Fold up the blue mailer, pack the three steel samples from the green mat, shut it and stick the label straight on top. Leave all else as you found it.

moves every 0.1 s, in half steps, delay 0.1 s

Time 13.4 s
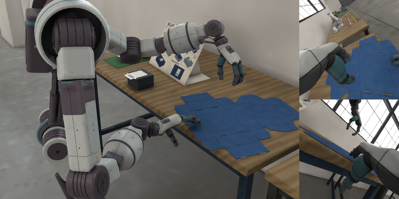C528 R537737618565573522569432523119t521486652i530630654m506630654e443702491 L589688654500600500434500575060t521482653i530402655m506401655e471664701

R488518492 L491560500500520500500
R476510484 L490564498500520500500
R470508480i500497501m500496501e486492478 L490564498500520500500
R472502480t500501500e488492477 L490560498500520500500
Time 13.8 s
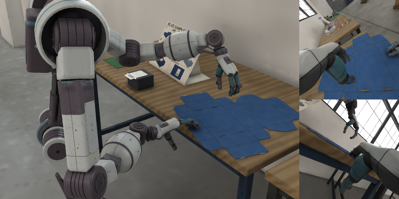C528 R535741616566572522568431523119t521486652i530633652m506634654e441702491 L587701653500600500446500584060t521482653i530402655m506401655e469667699

R483484486t500505501m500495501e492494482 L490560498500520500500
R499464494500502500500t500508501i500497501m500496501e500496489 L490562498500522500500
R522450495503502497500t500510501 L493560499502522499500
R538452492503500492500t500510500 L493556499502520499500
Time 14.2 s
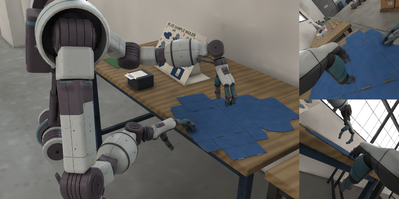C528 R532737613566572522569431523118t522491653i530630653m506631655e440701487 L585714653500600499460500592060t521482653i530402655m506401655e469669696

R544458492502500490500t500510500 L493540499
R544460492504500489500t500502501i500493502m500497500 L497514499
R528472494t500510501i500485503m500492500 L500498500500500500500
R510492498501500497500t500503500i500495501m500497500
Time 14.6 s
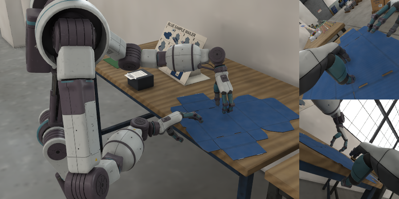C528 R541728612570567523564426521106t522503654i530628654m506630655e444700485 L584722653500600500468500595060t521482653i530402655m506401655e470670695

R500500500t500501499i500497499m500497500
Rt500498499i500497499m500495500
Ri500492500m500491500
Ri500496500m500490500
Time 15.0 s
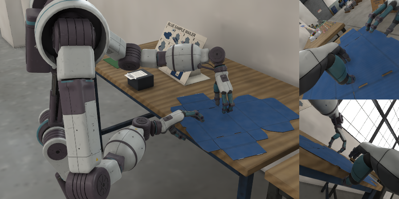C528 R542726611571567524563425521095t522506653i530618655m506623655e445699485 L584722653500600500468500595060t521482653i530402655m506401655e470670694

Ri500496500m500490500
Ri500497500m500495500
Rt500504500i500499500m500499500 L500502500
R510500502500498500500t500514500i500493500m500498499 L496518502
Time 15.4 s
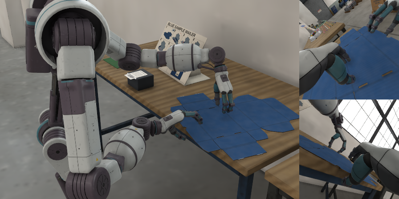C528 R542726611571567524563425521086t522506653i530612655m506611655e445699485 L584722653500600500468500595060t521482653i530402655m506401655e470670694

R518500505t499499500i500499500m500499500 L494536502500498500500
R524502505500498500500 L494542502
R519498505500498500500 L499534503500498500500
R514482503t500497500e518496496 L498528501500498500500
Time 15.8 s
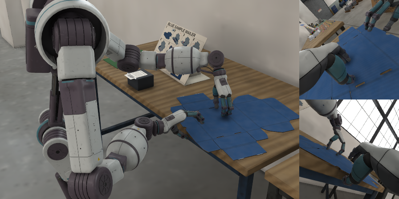C528 R545727612571567524563425521081t521509653i530610655m506611655e447700486 L583728653500600500467500595060t521482653i530402655m506401654e469672693

R504468500 L498536501
R507458501 L498538501i500499500
R513454505
R526448510499500503500 Lt501498501
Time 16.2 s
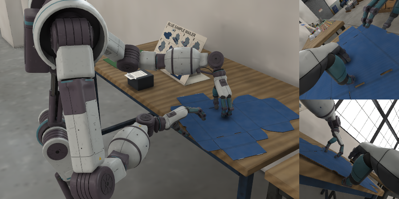C528 R546721612570566525563425522085t521505653i530610655m506611655e449699485 L583728653500600500467500594060t521484653i530403654m506402654e469671693

R536444513498500505500t501503500e540500507 L498538505i500497501
R548444516497500508500t501507501e553498512 Lt501497501
R558450518497500508500t501509501e560498518
R568460521497500508500t501511501e564496522 Lt501497501i500497501
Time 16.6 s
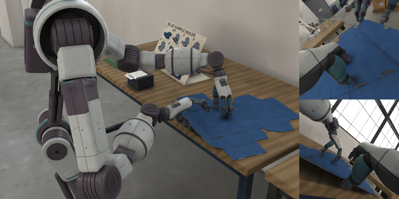C528 R551711614568569524566428523091t521499653i530610655m506611655e456699487 L583728653500600500467500594060t521483653i530403654m506402654e469671693

R573474518498500510500t501511501
R579484516496500511500t501511501 Li500496501
R580498513497500512500
R579510511496500511500t499508500e563488520
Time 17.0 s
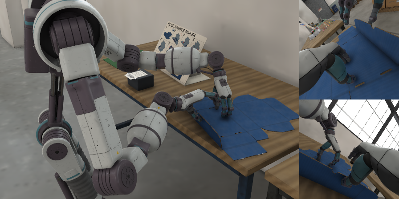C528 R563705617563575522571434525085t523505653i530610655m506611655e468698492 L583728653500600500467500594060t521482654i530403654m506402654e469671693

R575520511496500511500t497507500 Lt501498500
R569528509496500511500
R559530505498500510500t496504500
R527512486496500511500
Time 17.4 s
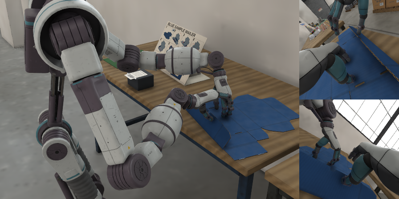C528 R576708620556581520576441526082t523508654i530610655m506611655e479696496 L583728653500600500467500594060t521482654i529402655m506402654e469671693

R496494467493500514500t496504500
R483488455492498517500t496502500e520470450 Lt501499500
R478486455493494518500 Li501497501
R478494455491488519500t498499500
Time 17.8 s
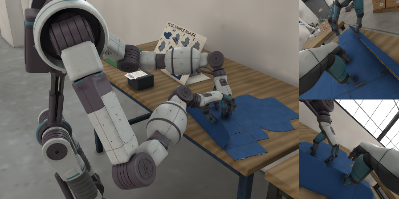C528 R575708614547587517582450529079t521511654i530610655m506611655e484692492 L583728653500600500467500594060t521482653i530402655m506402654e469671693

R479506457489482520500t499498500
R484512457489476520500
R486516458489474520500t500498499 Li500496500
R486520458489472520500t500498499
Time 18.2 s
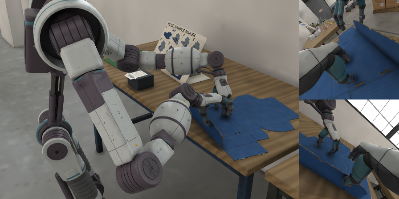C528 R569708605533593515583463542082t520508654i530610655m506611655e488682478 L583728653500600500467500594060t522482653i530402655m506402654e469671693

R485522461489470520500t501498500
R490526463489472520500
R495532467487472521500t502499501
R503540472486472519500t501500500
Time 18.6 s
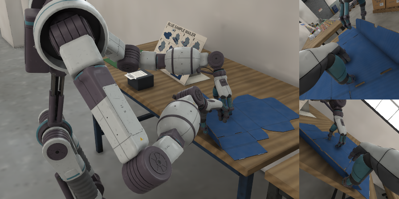C528 R565712596518598512577478560084t520506653i530610655m506611655e495669466 L583728653500600500467500594060t522482653i530402654m506402654e469671693

R512546477486472517500 Lt500499500
R515550478486472517500
R514546481486472517500
R511530486491482510500
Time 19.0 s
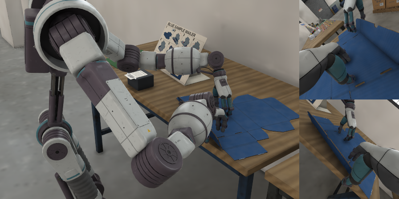C528 R565721591505600504564493576084t521506653i530610655m506611655e502660463 L583728653500600500467500594060t522482653i530402654m506402654e469671693

hold
hold
hold
hold
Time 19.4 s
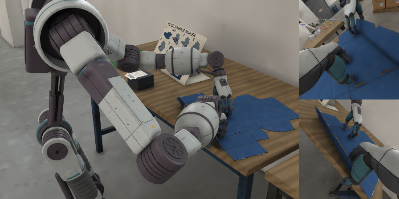C528 R566724589501600501558499581084t521506653i530610655m506611655e505658463 L583728653500600500467500594060t522482653i530402654m506402654e469671693

hold
R505506502 Lt499499501
R508508503
Li500496501
Lm499500500
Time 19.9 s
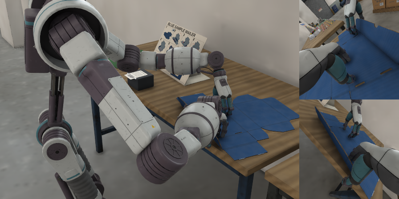C528 R566725589501600501558499581084t521506653i530610655m506611655e505658463 L583728653500600500467500594060t522482653i530402654m506402654e469671693

Lt499499500
hold
R510504502 Lm501500500
R529506507e518496512 Lm501500500
R549508513498498501500e528496525
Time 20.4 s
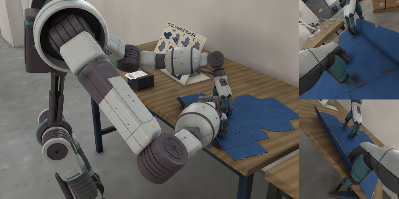C528 R567725589501600501558499581084t521506653i530610655m506611655e505658463 L583728653500600500467500594060t522482653i530402655m506402654e469671693

R561508519498494501500
R561506526501492502500
R555506531501488502500
R549504538500482500500 Lt499500500
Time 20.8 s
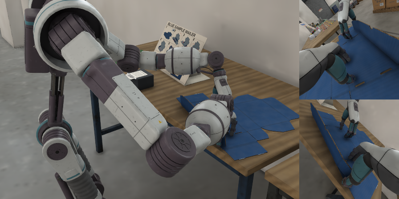C528 R578725593500600500555499584085t521505653i530610655m506611655e512657470 L583728653500600500467500594060t522482653i530402655m506402654e469671693

R538504547500476500500
R527504556500472500500
R512504562500468500500
R498506566500466500500
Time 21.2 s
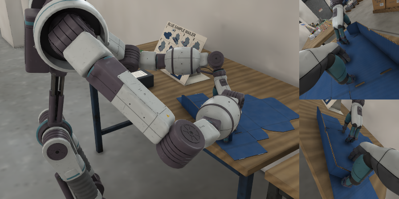C528 R584725603501600500538499592085t521505653i530610655m506611655e519657480 L583728653500600500467500594060t522482653i530402655m506402654e469671693

R485504565500466500500 Li500495500
R474504561500464500500
R460504552499466503500
R449504544499470503500t501501501
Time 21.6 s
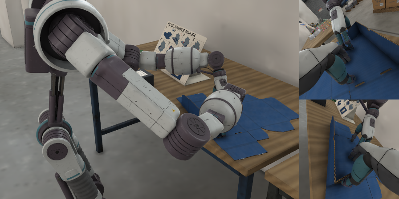C528 R580725616501600501513499599085t521505653i530610655m506611655e525658491 L583728653500600500467500594060t522482653i530402654m506402654e469671693

R440506533500472500500
R436506523500476500500
R441506510501484502500e497502493
R456504504499490503500t501502500
